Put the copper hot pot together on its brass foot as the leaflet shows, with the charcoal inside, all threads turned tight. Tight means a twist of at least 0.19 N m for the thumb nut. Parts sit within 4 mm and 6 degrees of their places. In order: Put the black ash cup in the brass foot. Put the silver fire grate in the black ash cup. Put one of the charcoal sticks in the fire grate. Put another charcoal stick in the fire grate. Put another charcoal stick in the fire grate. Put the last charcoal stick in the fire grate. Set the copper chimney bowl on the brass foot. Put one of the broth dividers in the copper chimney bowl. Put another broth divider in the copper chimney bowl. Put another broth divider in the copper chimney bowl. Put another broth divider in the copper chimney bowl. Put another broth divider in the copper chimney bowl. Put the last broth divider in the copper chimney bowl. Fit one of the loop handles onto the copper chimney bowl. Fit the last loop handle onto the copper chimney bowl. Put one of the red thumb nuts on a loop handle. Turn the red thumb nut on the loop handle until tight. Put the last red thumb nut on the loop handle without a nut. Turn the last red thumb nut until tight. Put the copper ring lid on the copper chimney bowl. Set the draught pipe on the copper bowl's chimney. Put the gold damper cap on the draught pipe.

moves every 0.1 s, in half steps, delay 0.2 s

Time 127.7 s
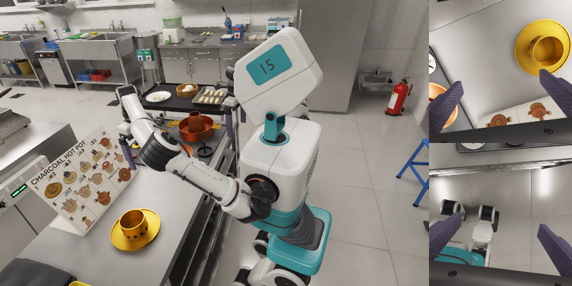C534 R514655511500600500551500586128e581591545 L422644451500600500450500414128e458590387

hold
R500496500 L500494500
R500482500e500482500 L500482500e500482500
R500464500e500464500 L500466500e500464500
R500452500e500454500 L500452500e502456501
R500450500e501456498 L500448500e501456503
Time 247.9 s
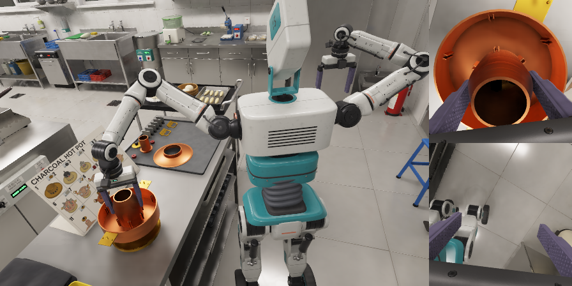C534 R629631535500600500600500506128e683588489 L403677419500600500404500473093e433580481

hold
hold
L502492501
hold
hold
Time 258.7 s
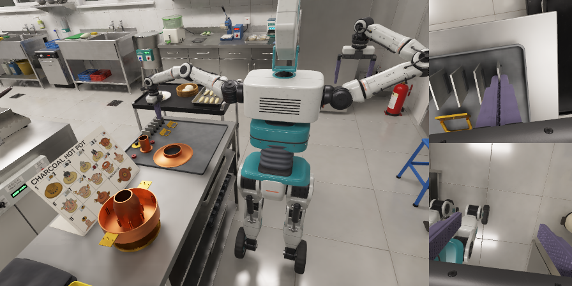C534 R661631560500600500595500468128e694588497 L392699632500600500531500595002e456612598

L529438461499516502500
L543452440498526499500e544400491
L551456421498534499500
L557456408498540499500
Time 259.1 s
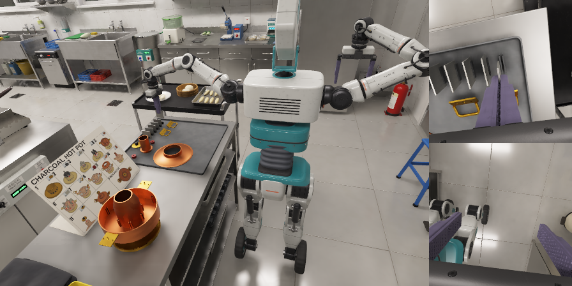C534 R661631560500600500595500468128e694588497 L395686628499600501537500593002e462597599

L557454398498542499500
L549454395497544501500
L538454390497546501500
L529452389497546498500e535452463
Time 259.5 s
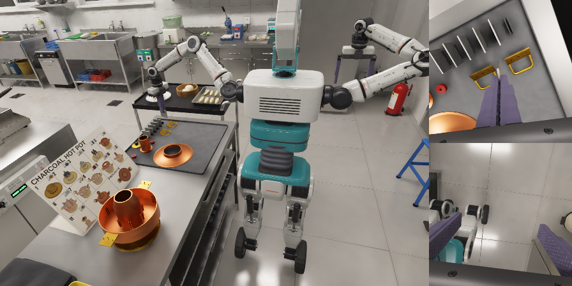C534 R661631560500600500595500468128e694588497 L406677612499600501558499581002e473574592

L518452387497546498500e532474488
L506452388498546499500e524488500
L496452388498546499500e506498502
L487452387498546499500e491506503
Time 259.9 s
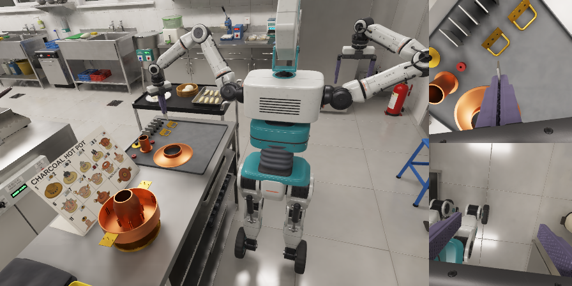C534 R661631560500600500595500468128e694588497 L414665585499600501584500554002e481562584

L474452388497546501500e472514503
L466454390497544501500e455524499
L463458398497540501500e447530496
L466464412497534501500e445532492
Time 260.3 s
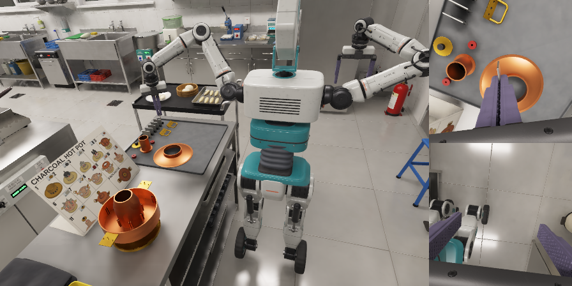C534 R661631560500600500595500468128e694588497 L412655561500600501597500522002e479563583

L471472432497526501500e452530492
L480482455500518500500e463526494
L488490475500512500500e478516497
L495496489
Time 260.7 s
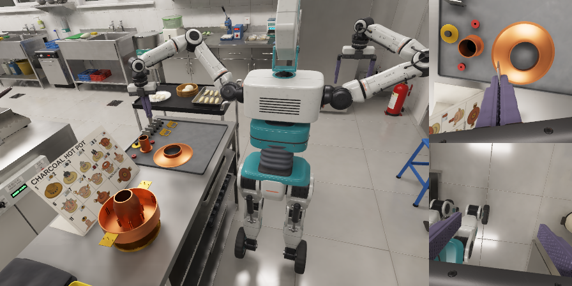C534 R661631560500600500595500468128e694588497 L405647542500600500600500497002e468569581

hold
hold
B498500502
B490500510
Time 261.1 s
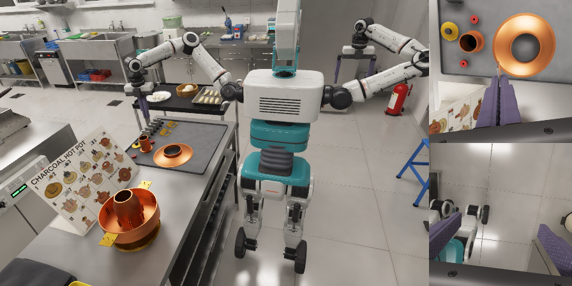C534 R661631560500600500595500468128e694588497 L403646538500600501600500492002e465571580

B477499525
R498498496 B463499541
L498502492 B452498553
R497498498 B444497560
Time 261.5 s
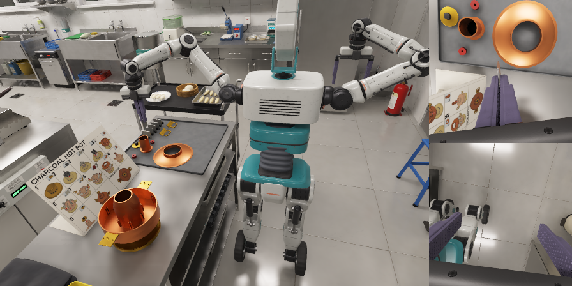C534 R657631560500600500596500473128e694588498 L401645524500600500600500497002e461571573

L501500496 B442497563
B445497561
L500498500 B452497554
B462498543
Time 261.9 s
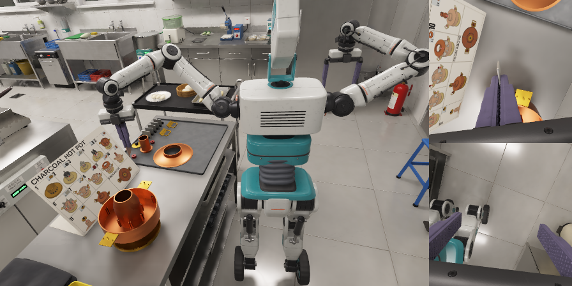C534 R641631552500600500600500491128e689588498 L396646470500600501599500515002e447571531

L501498506 B475499528
R502502504
R502502504 L499498509
hold
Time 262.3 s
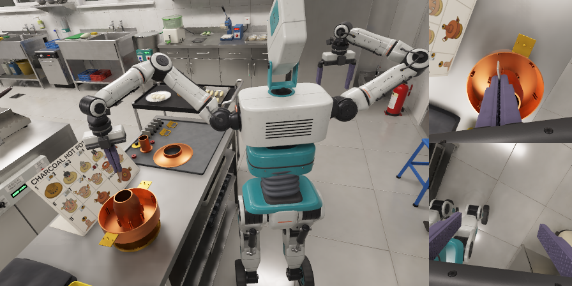C534 R632630545500600500600500503128e685587498 L398646436500600501596500526002e441571498

hold
hold
hold
hold
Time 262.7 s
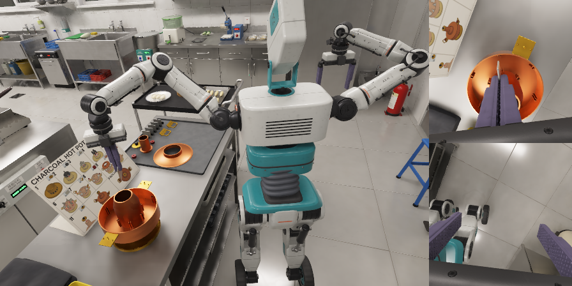C534 R633631546500600500600500502128e686588498 L398645439500600500597500526002e442571499

hold
hold
L500514500
L500530500
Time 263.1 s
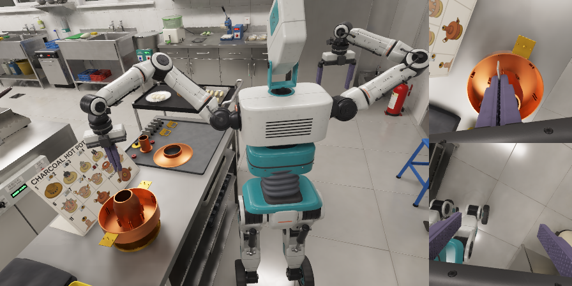C534 R633631546500600500600500502128e685588498 L398645438500600500597500526002e442571499

L501540498
L501542498
L501542498
L501544498
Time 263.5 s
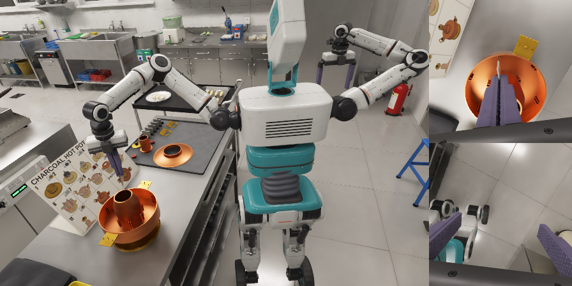C534 R633631546500600500600500502128e686588498 L398652438500600501597500526002e441572499

L501544498
L501544498
L501538498
L500530500
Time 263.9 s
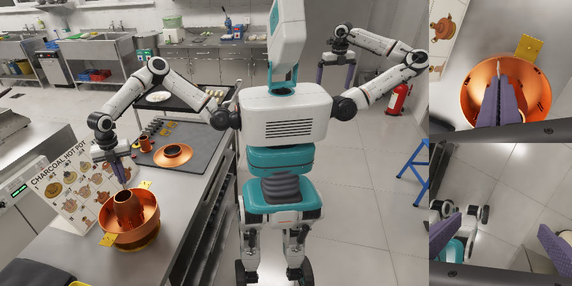C534 R633631546500600500600500502128e686588498 L398662438500600501597500526002e438574498

L500516500
L500506500
hold
hold
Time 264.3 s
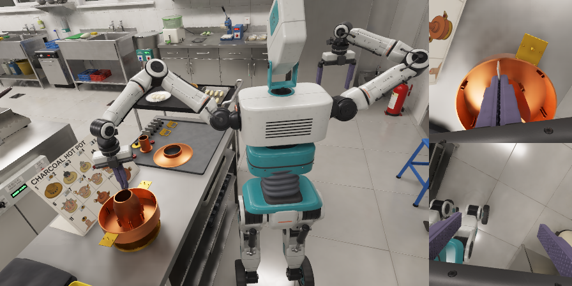C534 R633631546500600500600500502128e686588498 L398667438500600501597500526002e437576497

L500500500
L501506498
L501510498
L501512498e492512504
L500512500e489518509
L500512500e490516508
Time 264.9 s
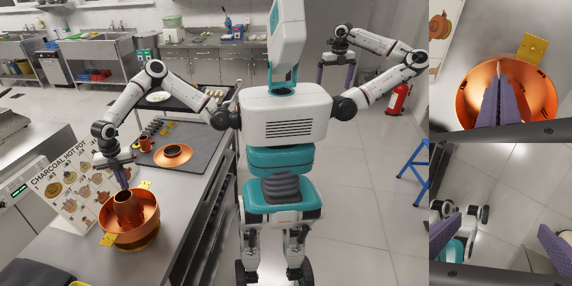C534 R633631546500600500600500502128e686588498 L398669437500600501597500526002e437576497

L500510500e493514507
L500510500
L500510500
L500510500
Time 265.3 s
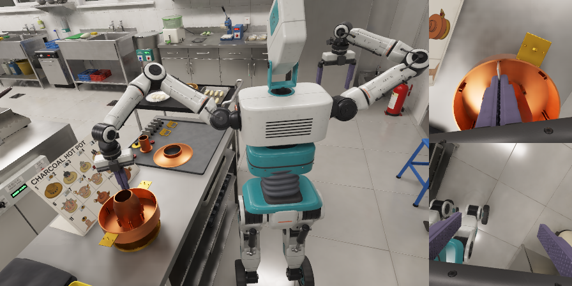C534 R633631546500600500600500502128e686588498 L398671437500600500597500526002e434580498

L500512500
L500512500
L500510500
L500510500
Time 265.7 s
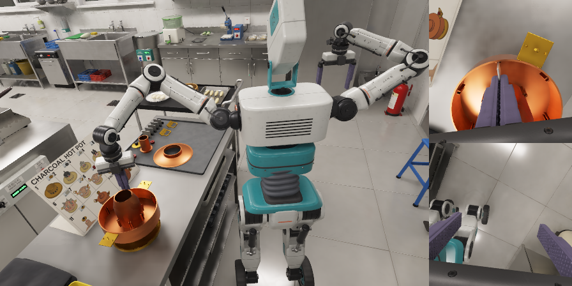C534 R633631546500600500600500502128e686588498 L398674437500600500597500526002e434581498

L500510500
L500512500
L500512500
L500510500
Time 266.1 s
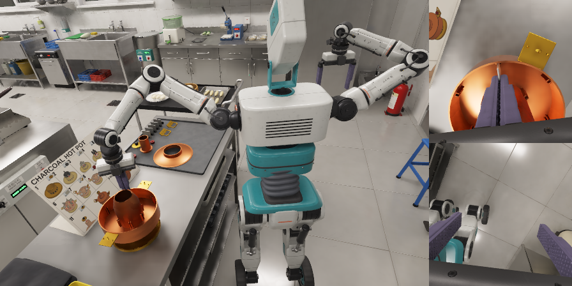C534 R633631546500600500600500502128e686588498 L398676437500600500597500526002e433581498

L500510500
L500512500
L500512500
L500510500
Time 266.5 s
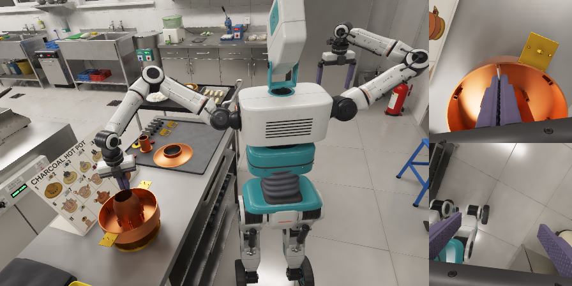C534 R633631546500600500600500502128e685588498 L398678437500600501597500526002e433582497

L500510500
L500510500
L500512500
L500510500
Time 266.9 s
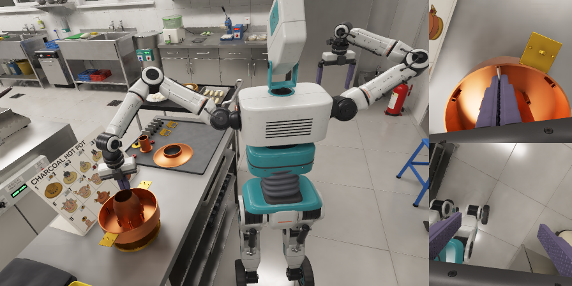C534 R633631546500600500600500502128e685588498 L398681437500600500597500526002e432583497

hold
L500500500
hold
hold
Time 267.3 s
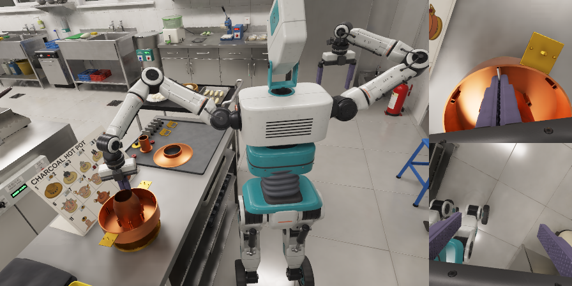C534 R633631546500600500600500502128e686588498 L398682437500600500597500526002e432583496

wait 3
L502500501500500500511
hold
L500500500
hold
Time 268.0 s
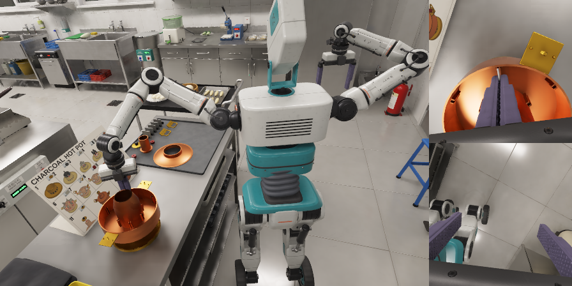C534 R633631546500600500600500502128e686588498 L398682437500600500597500526002e432583496

hold
hold
L500482500
L500460500
L500436500
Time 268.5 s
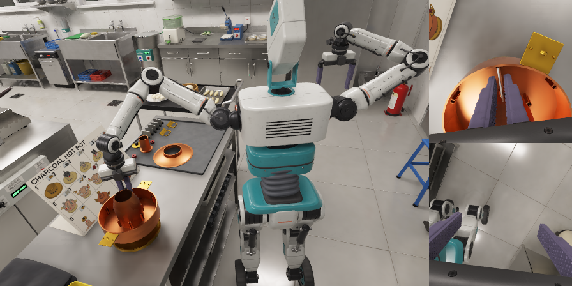C534 R633631546500600500600500502128e685588498 L398682437500600501597500526013e432583496

L500422500500500500505
L500416500
L500418500
L500434500
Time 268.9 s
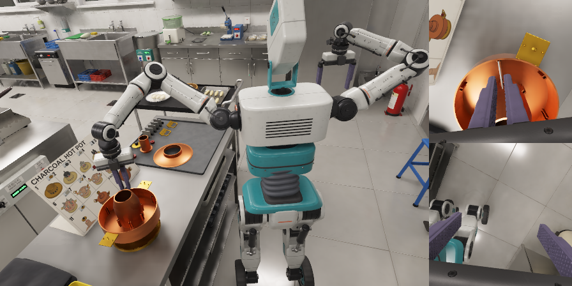C534 R633631546500600500600500502128e685588498 L398667437500600500597500526013e435579499

L500456500
L500478500
hold
hold
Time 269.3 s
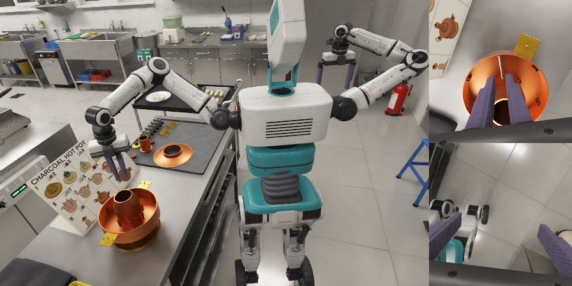C534 R633631546500600500600500502128e685588498 L398655437500600500597500526018e438575500

hold
B504500496
B514500484
B529499468
R501502506 L499498509 B543498453
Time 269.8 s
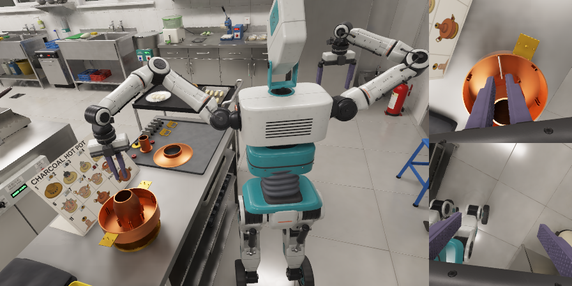C534 R633630546500600500600500502128e686588498 L398655438500600501597500526018e438575501

B553497442
R503502502 B557497437
B557497437
B553497441
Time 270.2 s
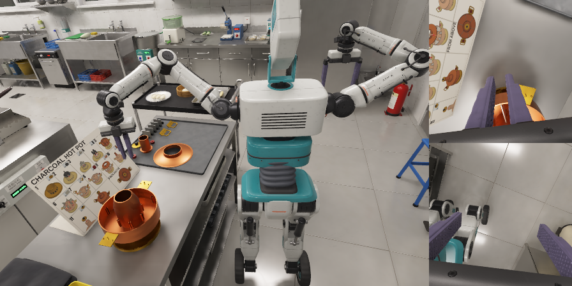C534 R643630552500600500599500489128e689588498 L396655477500600501599500513018e444575533

B544498450
L501500498500500500500 B532499464
R498498496 L499502494 B517499481
L497502493
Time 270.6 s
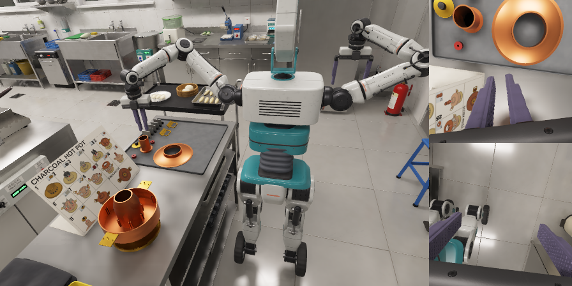C534 R659631560500600500596500471128e694588497 L402654529500600500600500495018e459575575

L498500492
R497498498 L498500496
hold
R501502503 L501500503
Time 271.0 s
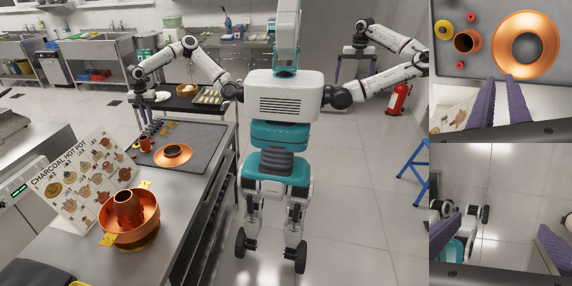C534 R661631560500600500595500468128e694588497 L404654537500600500600500492018e463575583

hold
hold
hold
hold
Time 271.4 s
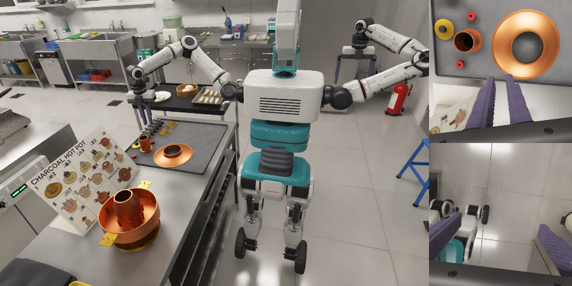C534 R661631560500600500595500468128e694588497 L403654537500600500600500492018e462575582

L497506515500494500500
L495514533500484500500
L492522558500474500500
L488530579500466500500
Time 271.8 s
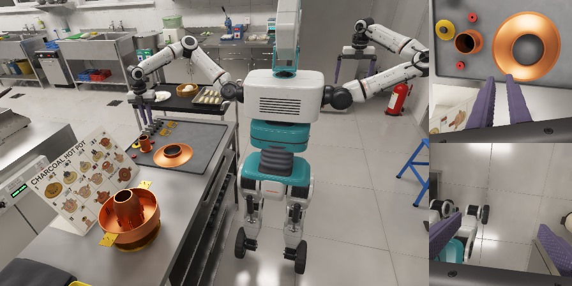C534 R661631560500600500595500468128e694588497 L403655539500600500600500495018e462576583

L486536596500458500500
L483542607500452500500
L483544611502450501500
L484544613502450501500
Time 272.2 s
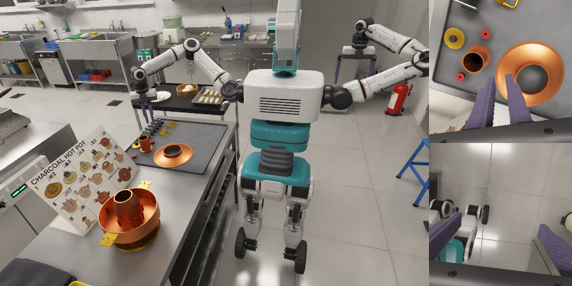C534 R661631560500600500595500468128e694588497 L400662557500600500597500523018e465581591

L484542613502450501500
L483542611502450501500
L483542611502450501500
L483544611502450501500
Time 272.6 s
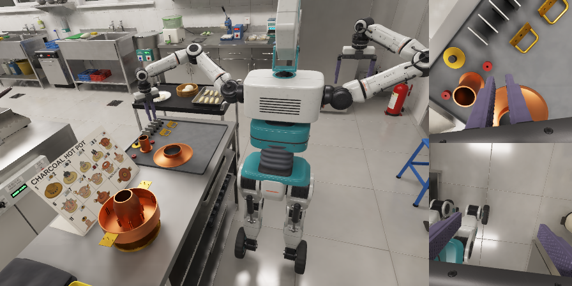C534 R661631560500600500595500468128e694588497 L396672582500600499582500557018e468589599

L483544611502450501500
L484542610502452501500
L486538599502456501500
L487532583502462501500
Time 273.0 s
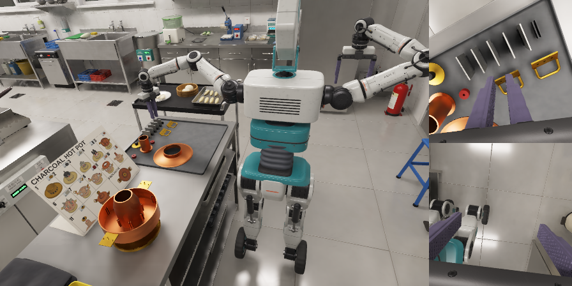C534 R661631560500600500595500468128e694588497 L393682606500600499556501583018e467600604

L489522560502472501500
L492514540502482501500
L497506519
L498500506503498499500
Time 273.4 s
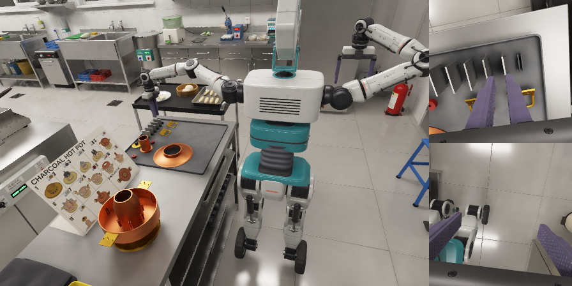C534 R661631560500600500595500468128e694588497 L390688622500600499533501594018e462610603

hold
hold
hold
hold
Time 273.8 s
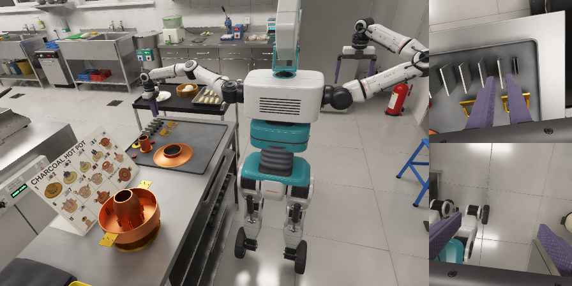C534 R661631560500600500595500468128e694588497 L390688624501600500531500595018e461611602

L499514502
L497530501
L497540501
L497542501
L500536500
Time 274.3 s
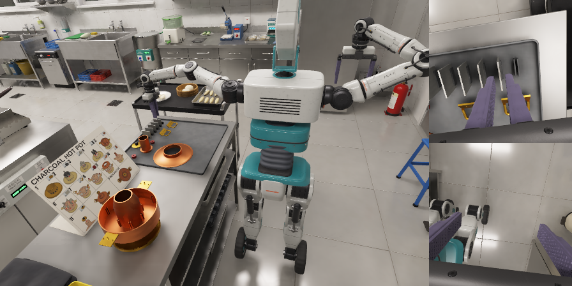C534 R661631560500600500595500468128e694588497 L390692624501600500531500595018e460613602

L500526500
L500514500
hold
hold
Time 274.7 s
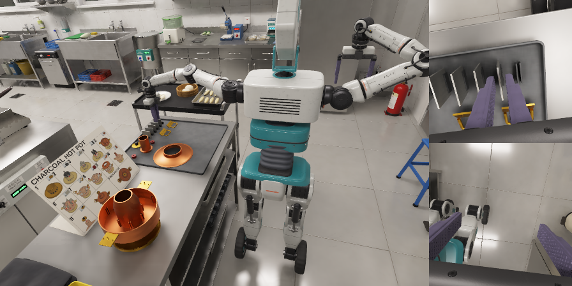C534 R661631560500600500595500468128e694588497 L389699624500600500531500595018e459617602

L500500500499500502482
hold
hold
hold
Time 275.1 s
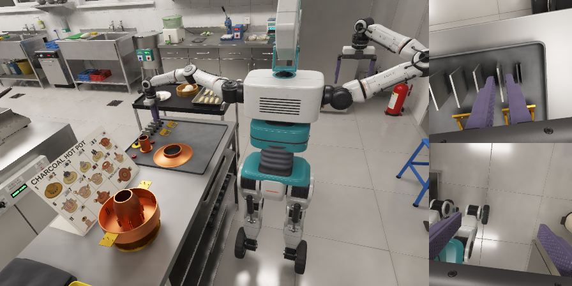C534 R661631560500600500595500468128e694588497 L389700624500600500531500595018e460617602

hold
hold
hold
hold
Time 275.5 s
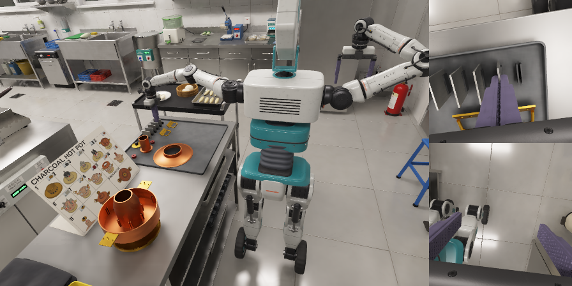C534 R661631560500600500595500468128e694588497 L389700624500600499531501595002e460617602

L500482500
L501460498
L501438491
L500426478500502500500
L500424450500508500500
